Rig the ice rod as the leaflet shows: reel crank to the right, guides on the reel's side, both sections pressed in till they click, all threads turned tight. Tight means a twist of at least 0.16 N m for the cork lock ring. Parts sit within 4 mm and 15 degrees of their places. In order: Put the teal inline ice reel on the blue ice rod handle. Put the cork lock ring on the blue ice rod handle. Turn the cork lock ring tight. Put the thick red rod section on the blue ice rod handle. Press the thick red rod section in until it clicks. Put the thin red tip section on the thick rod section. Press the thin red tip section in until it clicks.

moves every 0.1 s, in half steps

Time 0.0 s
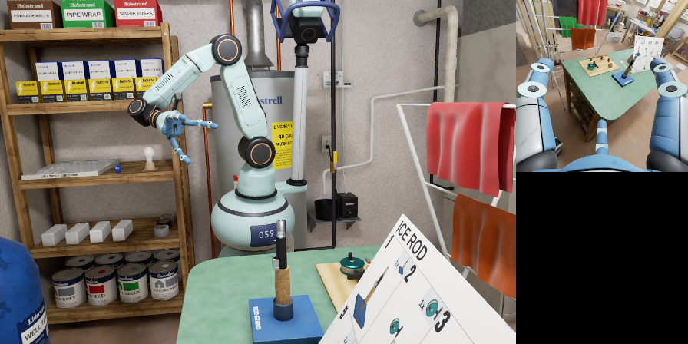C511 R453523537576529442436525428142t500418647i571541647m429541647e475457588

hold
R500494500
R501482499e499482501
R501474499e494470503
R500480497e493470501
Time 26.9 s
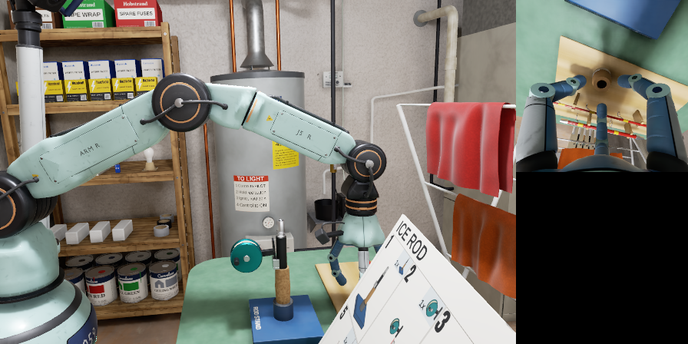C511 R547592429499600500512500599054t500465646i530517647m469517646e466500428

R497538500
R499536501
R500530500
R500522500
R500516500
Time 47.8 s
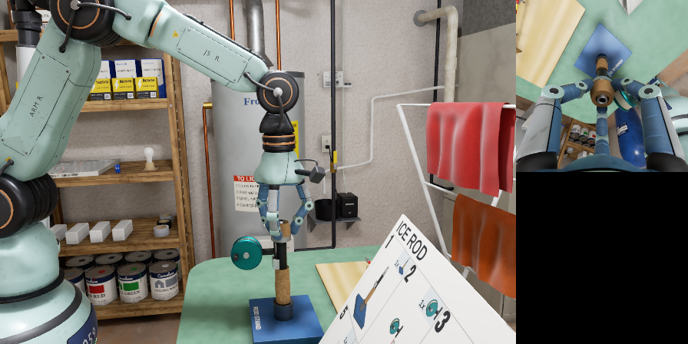C511 R508559423500600500402500481031t500477647i521512646m479512647e430461426

Rt500498500i502501500m498501500
R501498499500492500500t500496500i503502500m497502500
R501500499500452500500t500494499i505503499m495502499
R500502500500412500500t500495500i504503500m495503499
R500500500500396500500i502501500m497502500
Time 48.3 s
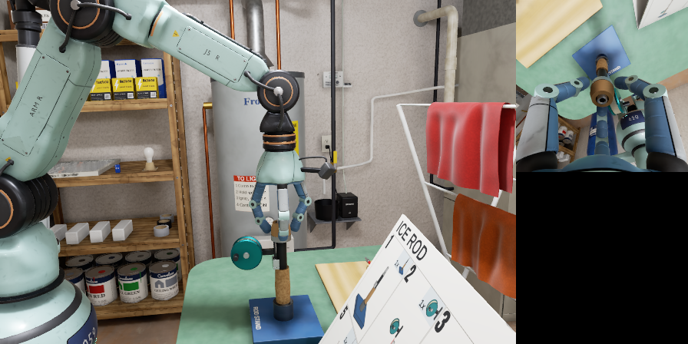C511 R508559423500600500420500440044t500470646i526515646m474515646e430461426

R499500499500392500500m499501500
R499500499500390500500
R500500500500390500500
R500500500500390500500
R500500500501390501500
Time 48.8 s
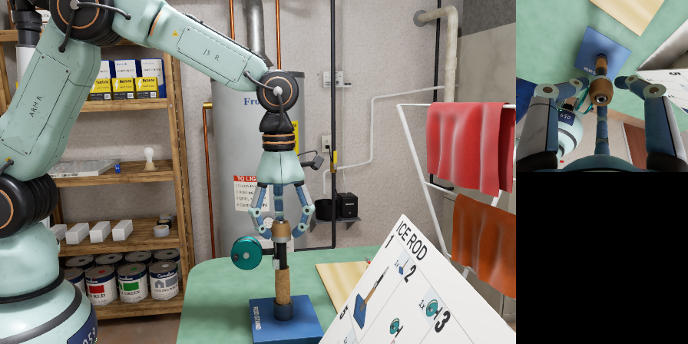C511 R508559423500600500511500401045t500470647i526515646m473516646e429461426

R500500500501392501500
R500500500501392499500
R500500500501390499500
R500500500500390500500
R500500500500392500500
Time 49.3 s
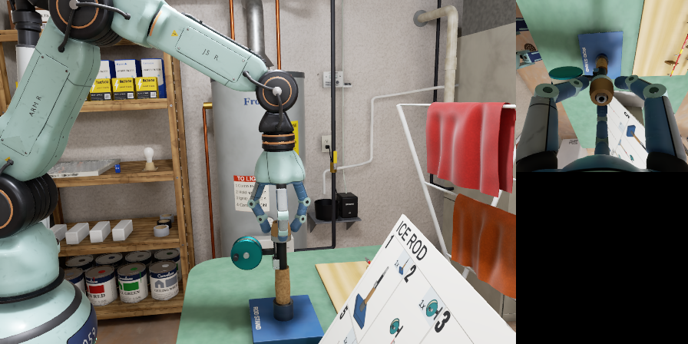C511 R508559423501600500587499451045t500470647i526515646m473516646e429460426

R500500500500392500500
R500500500500392500500
R500500500500392500500
R500500500500392500500
R500500500500392500500
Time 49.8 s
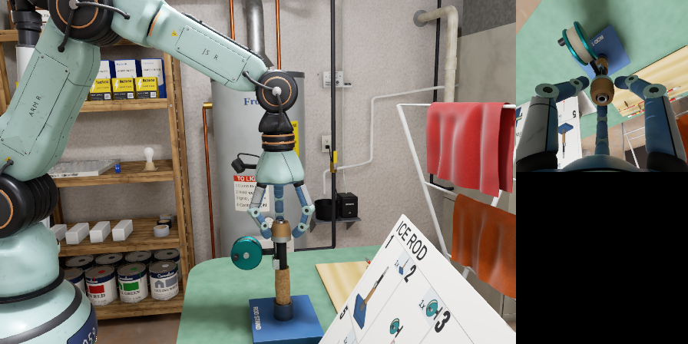C511 R508559423501600500587499549045t500470647i526515646m473516646e429460426

R500500500499390501500
R500500500499392501500
R501500501500392500500
R500500500500394500500
R500500500500390500500
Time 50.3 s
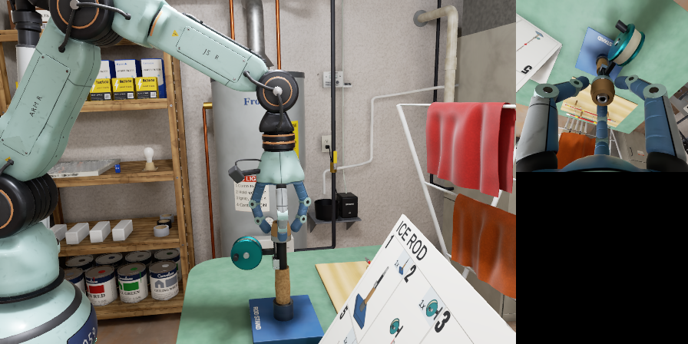C511 R508559423500600500501500600045t500470647i526515646m473516646e429460426

R500500500501392501500
R500500500500390500500
R500500500500398500500t500505500i496498500m504498500
R500500500500438500500
R500500500t500505500i496498500m504498500
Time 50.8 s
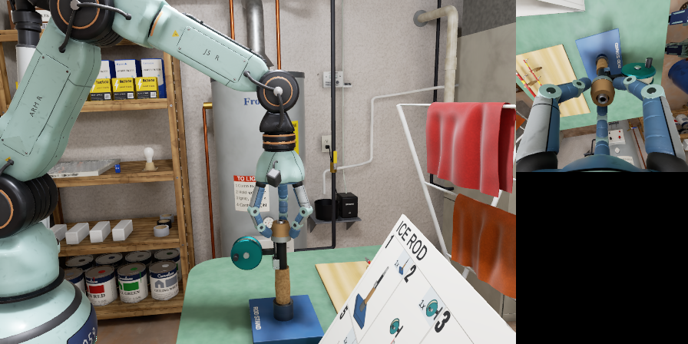C511 R508559423500600500422500563037t500474647i523513646m476514646e430461426

Rt500505500i496498500m504497500
R500500500500508500500t500505500i499499500m504497500
R500500500500546500500t500501500m500499500
R500500500500586500500t500505497i493496497m506496497
R500500500500604500500t500510495i486493494m512493494
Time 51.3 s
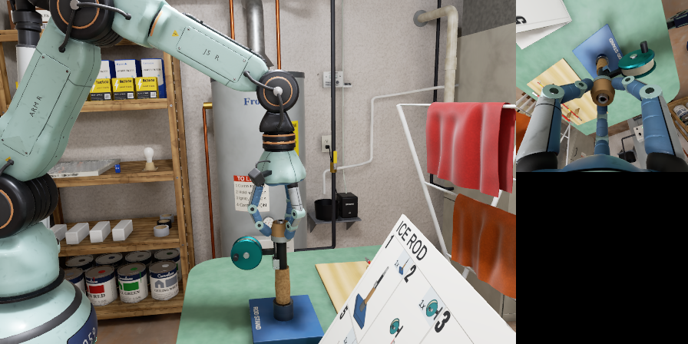C511 R508559423500600500456500590032t500477646i522512646m479513646e429461426

R500500500500608500500t500513494i482491492m516491492
R500500500500610500500i483492492
R500500500500608500500
R500498500500610500500m514491493
R501498501500610500500
